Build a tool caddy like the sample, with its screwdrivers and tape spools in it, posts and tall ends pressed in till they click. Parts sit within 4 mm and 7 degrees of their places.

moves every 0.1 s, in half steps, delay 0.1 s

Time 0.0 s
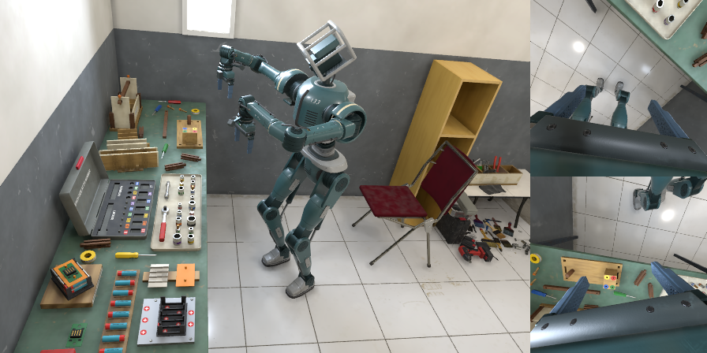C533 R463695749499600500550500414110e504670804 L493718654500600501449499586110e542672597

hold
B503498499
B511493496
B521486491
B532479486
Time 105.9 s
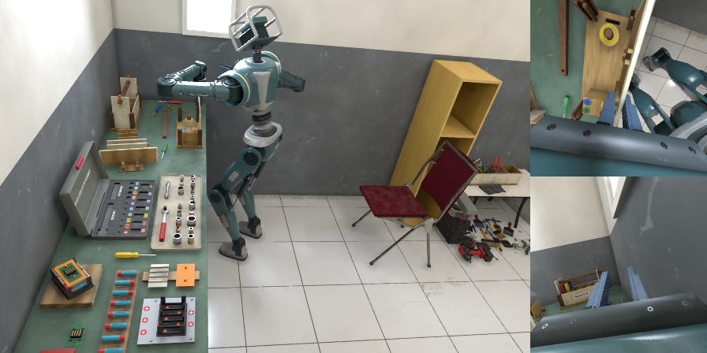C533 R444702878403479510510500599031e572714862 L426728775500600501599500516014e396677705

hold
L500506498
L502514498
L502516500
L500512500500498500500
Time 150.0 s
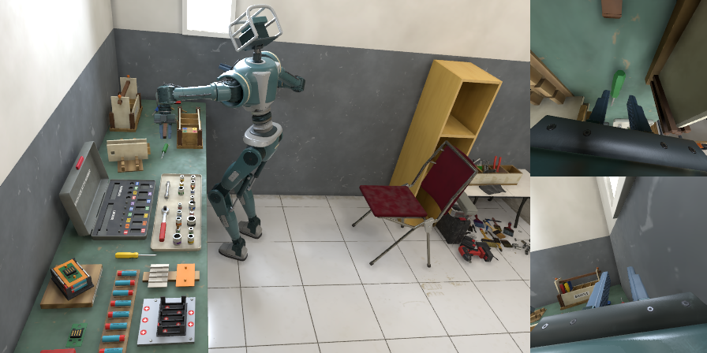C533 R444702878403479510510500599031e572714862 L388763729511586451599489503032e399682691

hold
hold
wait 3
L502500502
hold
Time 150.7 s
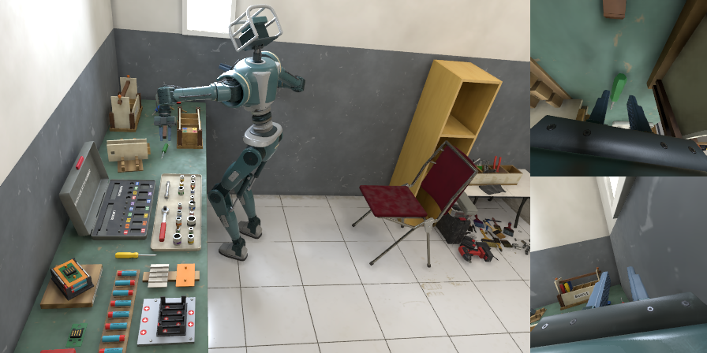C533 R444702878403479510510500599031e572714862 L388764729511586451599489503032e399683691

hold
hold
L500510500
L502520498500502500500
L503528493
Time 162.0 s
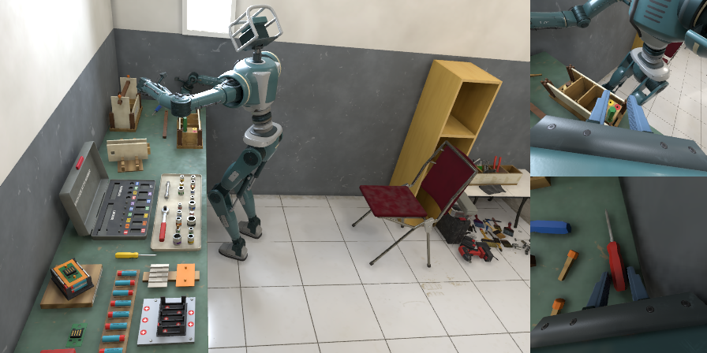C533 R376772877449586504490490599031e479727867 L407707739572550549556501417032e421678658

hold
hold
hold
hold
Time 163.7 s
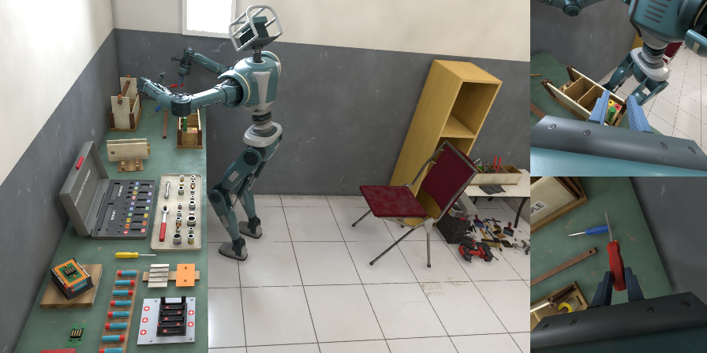C533 R386731854478597495511508599022e465710868 L407707739572550549556501417032e421678658

R539452402483518471500e469446497
R539456398485518470500e470446493
R538460396485518470500e469448487
R538464394483518473500e473452487
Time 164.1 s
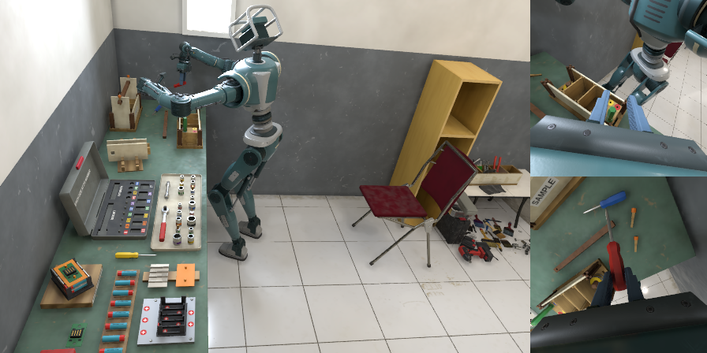C533 R394722833497599485527515595022e458699867 L407707739572550549556501417032e421678658

R540470393483518473500e477456486
R539474391483518473500e477456484
R539476389483518473500e476458480
R539478389483520473500e478456480
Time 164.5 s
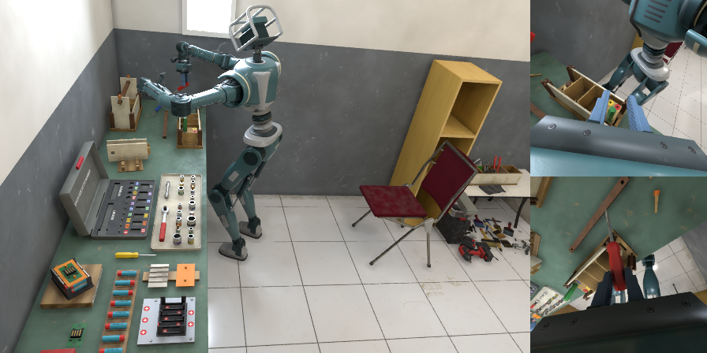C533 R402716811513596474541519589022e454689863 L407707739572550549556501417032e421678658

R539480389485520472500e479468473
R539482387483520473500e477492463
R539484387483518473500
R537486390483518473500
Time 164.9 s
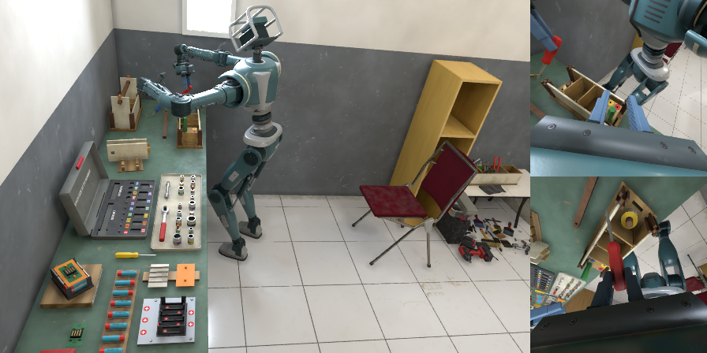C533 R410712788527588461557519580022e449686856 L407707739572550549556501417032e421678658

R537490392483520471500
R536492394483520471500
R533494401483520471500
R530494409483520471500
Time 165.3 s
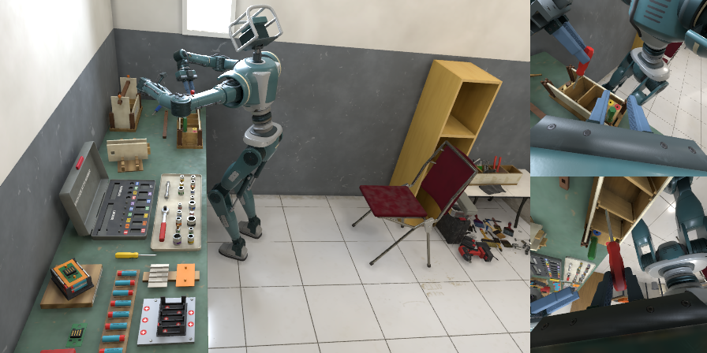C533 R417710766538575446571514569022e446692847 L407707739572550549556501417032e421678658

R528498418483520471500
R525500424483520473500
R522502431483520473500
R520506440485518472500
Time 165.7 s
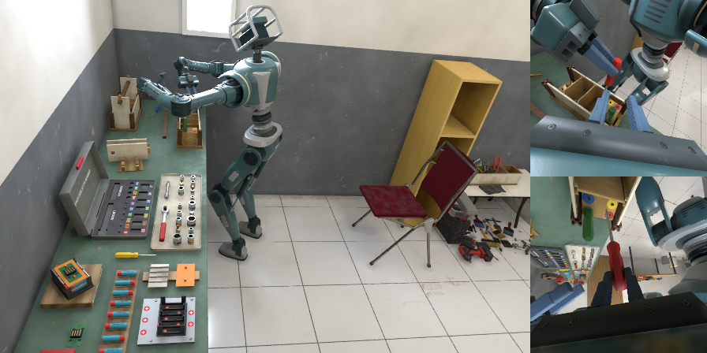C533 R423710750543560432582506557022e446699841 L407707739572550549556501417032e421678658

R515522457488514480500
R508536474492510487500
R502542489
R499538496
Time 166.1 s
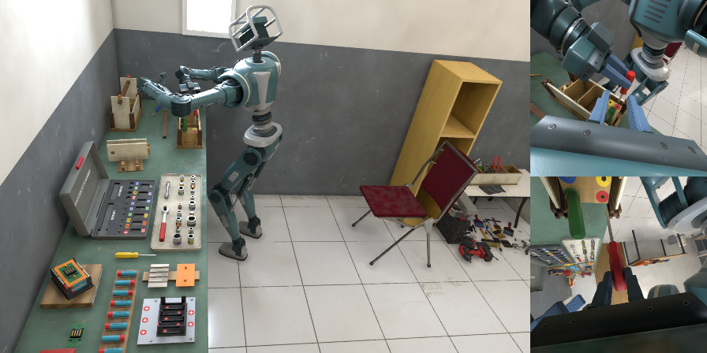C533 R425717743544550425586500550022e448707839 L407707739572550549556501417032e421678658

R500524500
hold
hold
hold
R500506500
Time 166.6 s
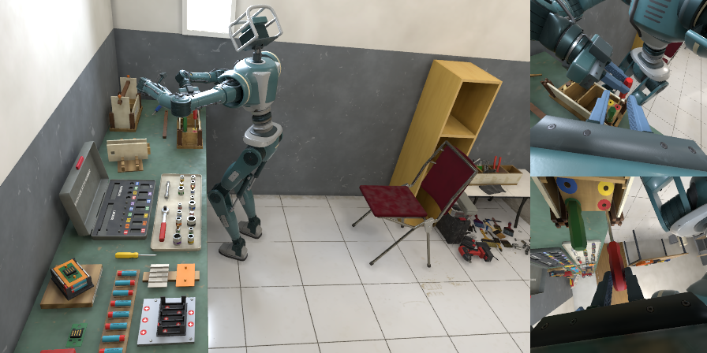C533 R425720743544550425586500550022e449708839 L407707739572550549556501417032e421678658

R500512500498500502500
R500514500
R500512500
R500514500
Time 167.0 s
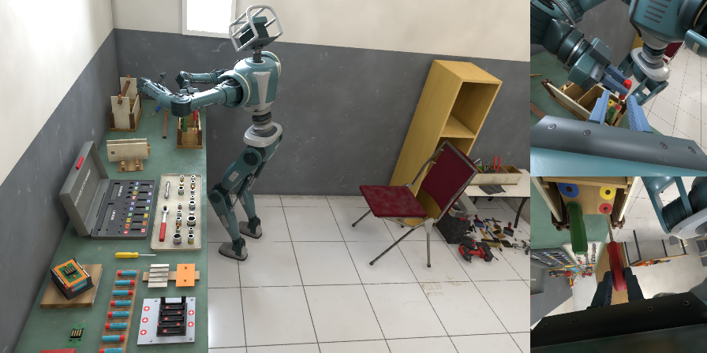C533 R425722743543550425586501550022e449710839 L407707739572550549556501417032e421678658

R500518500
R500536500
R500552500
R500562500
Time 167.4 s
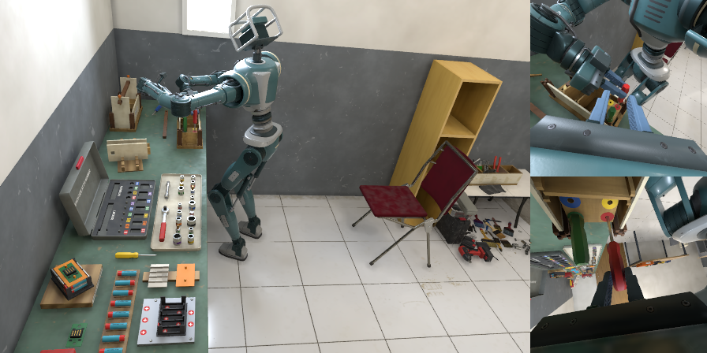C533 R425729743543550425586501550022e451713839 L407707739572550549556501417032e421678658

R498560500
R500546500
R500526500
R500510500
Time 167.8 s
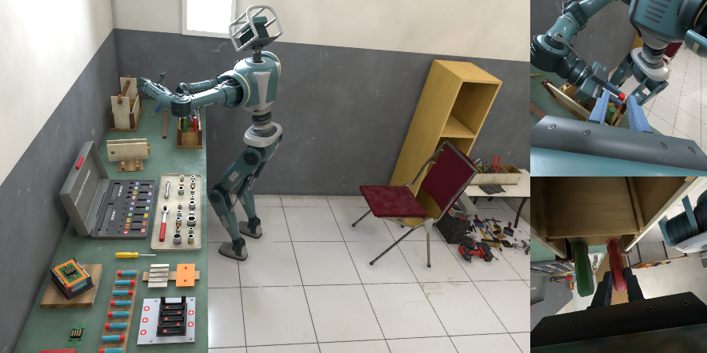C533 R425739743543550425586501550022e453716838 L407707739572550549556501417032e421678658

hold
hold
R500504500502500500510
R500504500502500500509
R500500500500500500500
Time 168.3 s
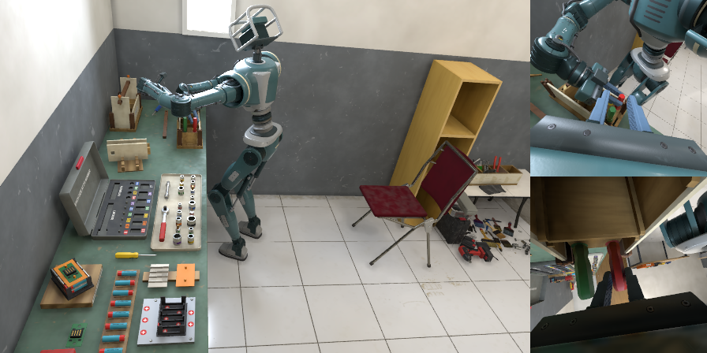C533 R425740743543550425586500550032e453717838 L407707739572550549556501417032e421678658

hold
hold
hold
R495488507e500500500
R492474514
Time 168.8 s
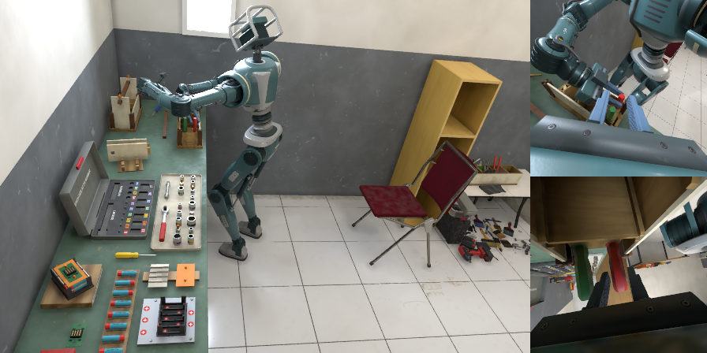C533 R424739744543550425586501550031e453717838 L407707739572550549556501417032e421678658

R488458523
R484444525
R486428523
R491418516
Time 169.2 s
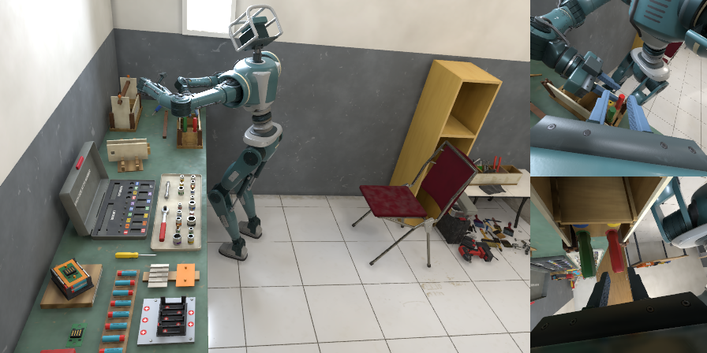C533 R422727748543550425586501550031e451711841 L407707739572550549556501417032e421678658

R497412507
R502412498500500498500
R503430493
R503456495
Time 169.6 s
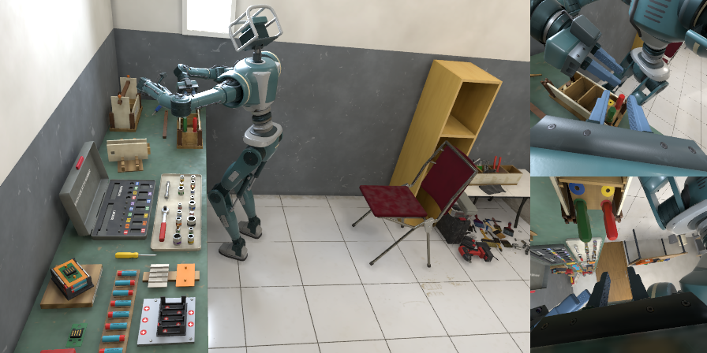C533 R421710749543550425586500550031e447703842 L407707739572550549556501417032e421678658

R502478500
R500492500
hold
hold
hold
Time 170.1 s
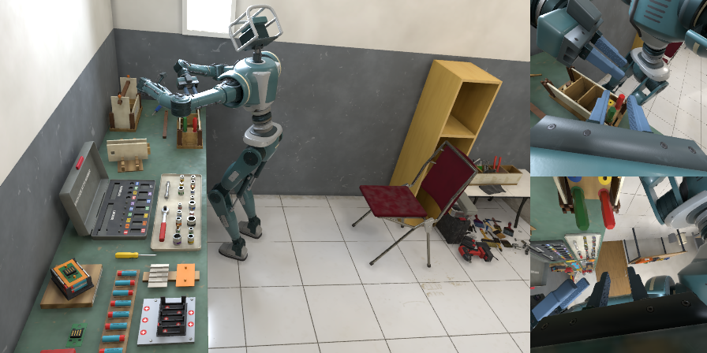C533 R422707748544550425586500550031e447702842 L407707739572550549556501417032e421678658

hold
R500496500 L500496500e498492498
R500484500e502488498 L500484500e498476500
R500466500e500472498 L500466500e498462500
R500452500e498458498 L500452500e500458500
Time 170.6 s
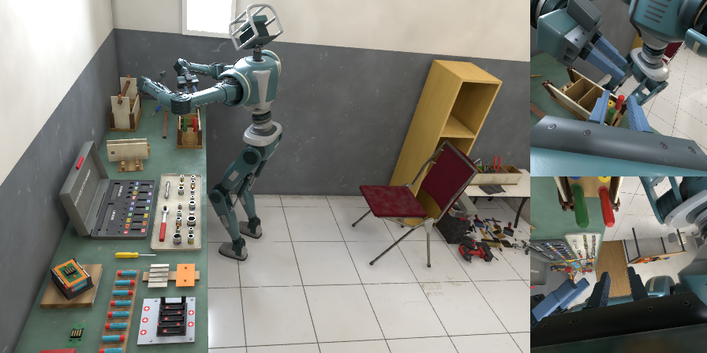C533 R422704748544550425586500550031e447699841 L407703739572550549556501417032e421673658

R500448500e498452500 L500450500e500458500
R500454500e500456500 L500454500e500458500
R500458500e500458500 L500458500e500458500
R500458500e500458500 L500458500e500458500
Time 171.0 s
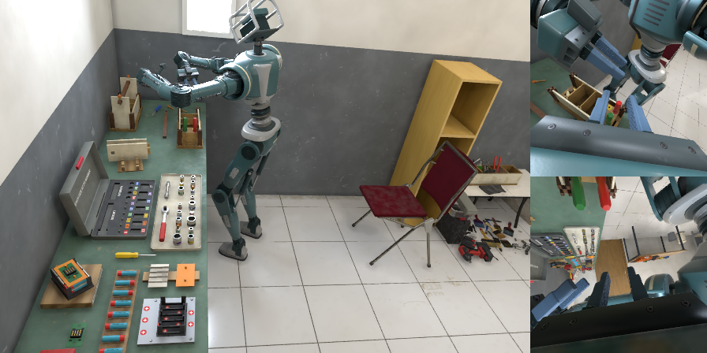C533 R422694749544550425586500550031e447689841 L407693739572550549556501417032e421665658

R500462500e500460500 L500462500e500458500
R500474500e502468500 L500474500e498462500
R500490500
hold
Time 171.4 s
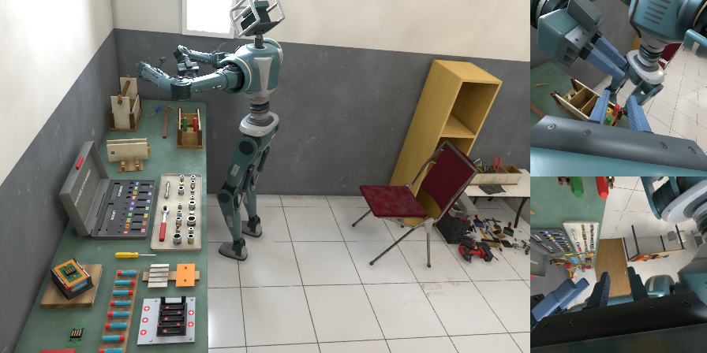C533 R422688748544550425586500550031e447683841 L407688739572550549556501417032e421657658

hold
hold
hold
B501499503
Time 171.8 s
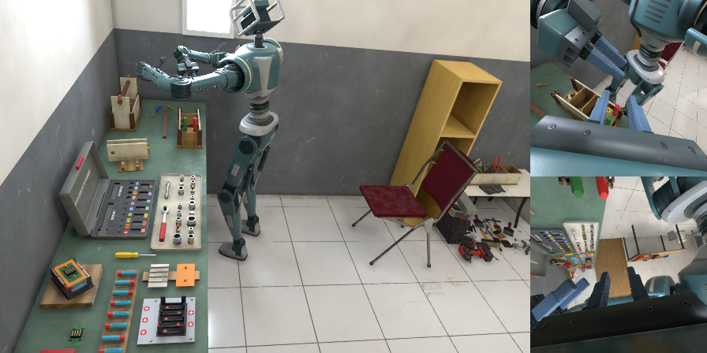C533 R422688749544550425586500550031e447683841 L407688739572550549556501417032e421658658

B505496515
B511491532
B517487549
B522484560
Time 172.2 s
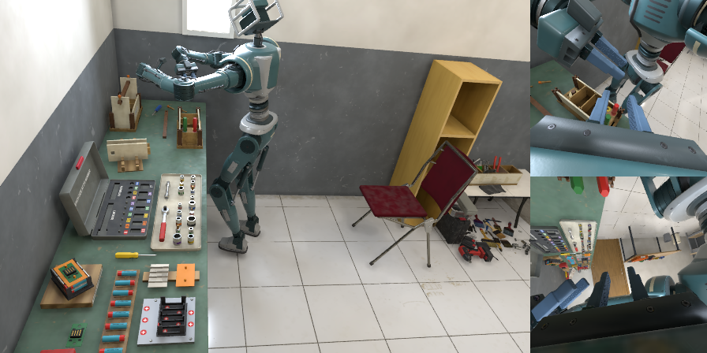C533 R421688746550550429582500557031e438683841 L407688735567550554562501422032e427658656

L500500500 B523483563
B521484558
B516488547
B510493530
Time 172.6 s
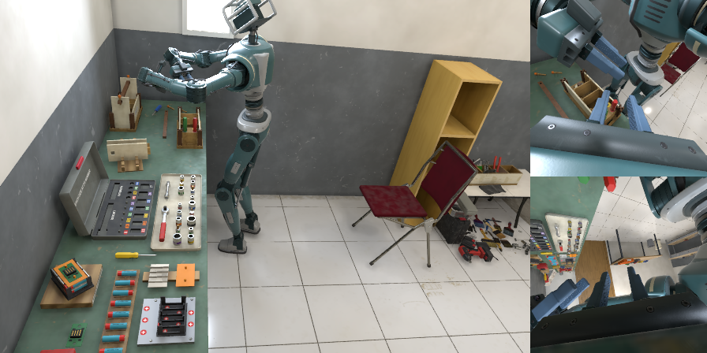C533 R419688741561550438571500570031e421683837 L408688728557550565575501433032e441658653

hold
hold
hold
hold
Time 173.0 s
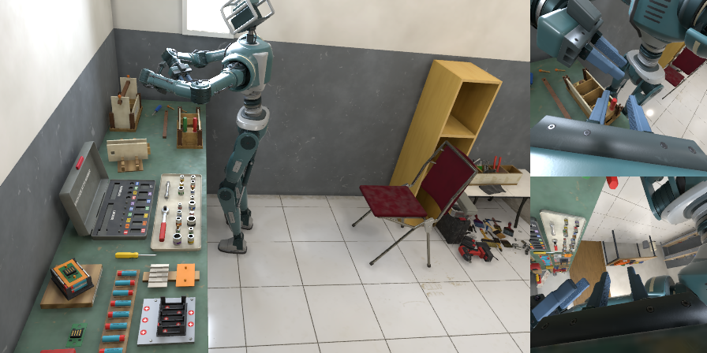C533 R419688740562550439570500572031e419683836 L408688727556550566576501435032e442658653

hold
R497498507499496504500
R493494516497490509500
R487498527497482515500
R482504536495474519500
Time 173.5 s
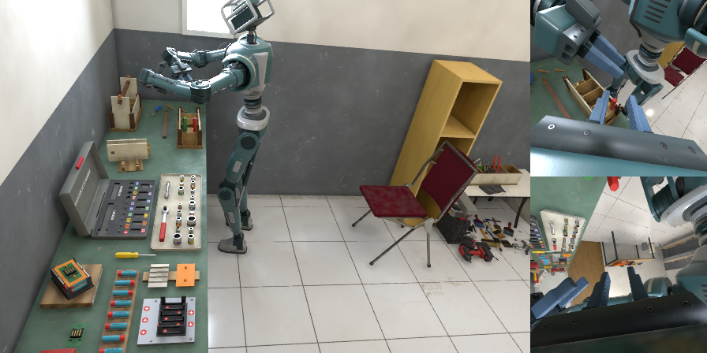C533 R418687742563552442566504575031e418681837 L408688727556550566576501435032e442658653

R479510542494470523500
R478512545494470525500
R476518549494470525500
R473520554494470523500
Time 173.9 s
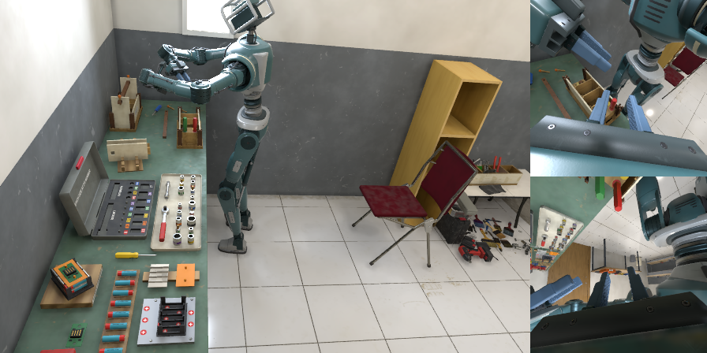C533 R414689751564560453548517586031e417678838 L408688727556550566576501435032e442658653

R468522559494472523500
R466524561494472523500
R465526565494470525500e497476531
R463530568494470525500e497466537
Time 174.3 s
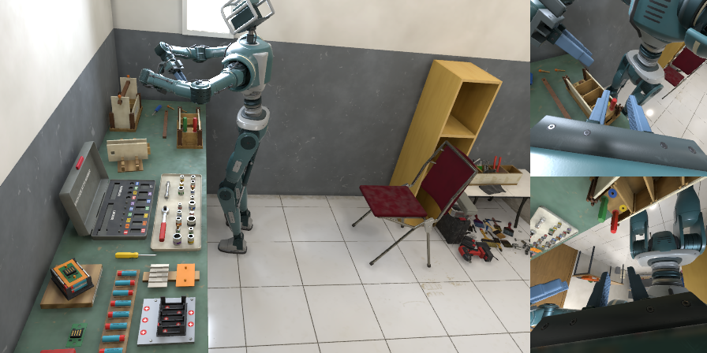C533 R407694763562569463525528593031e417675842 L408688727556550566576501435032e442658653

R460532570494470523500e499466539
R458534573494470523500e501468538
R457534575494470525500e503474538
R457536577492470526500e505486538
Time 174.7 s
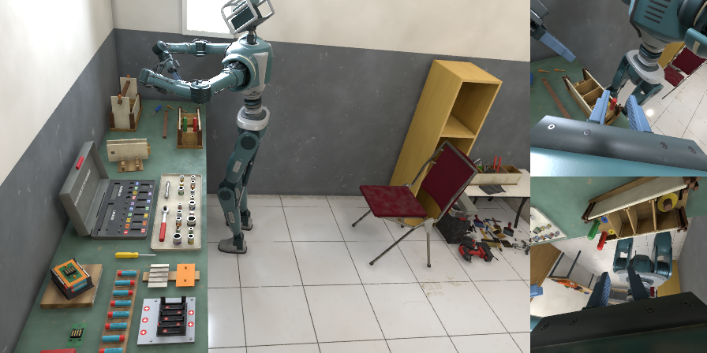C533 R399701778556578472499534594031e417668851 L408688727556550566576501435032e442658653

R457540577494470523500
R453542578494470525500
R453542578494470525500
R455544577494470525500
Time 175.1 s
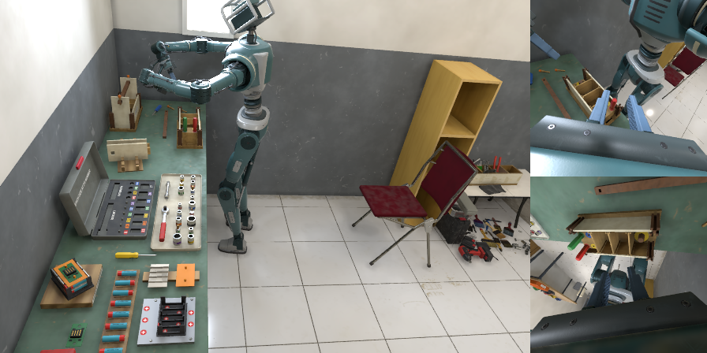C533 R389709795546587479473536589031e418668858 L408688727556550566576501435032e442658653

R455546577494470523500
R453546576494470523500
R453548576494470525500
R454548573492470526500
